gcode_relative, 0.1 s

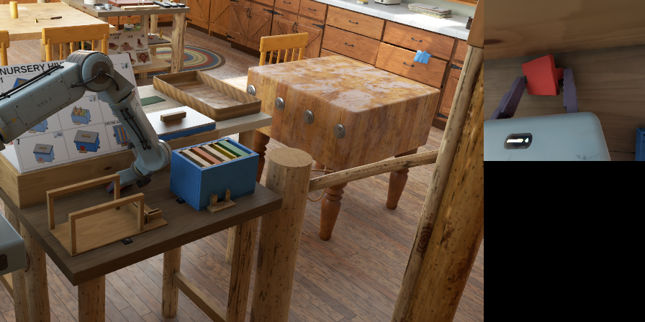R 611 166 15, -6 64 -77, 100 9 0, 64. Base. Camera -177 -1152 852, 63 65 -43, 75 -65 10

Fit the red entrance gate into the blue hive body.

G91 G1 X-0.1 Y-0.5 Z6.5 A0.0 B0.0 C0.0 S56.6
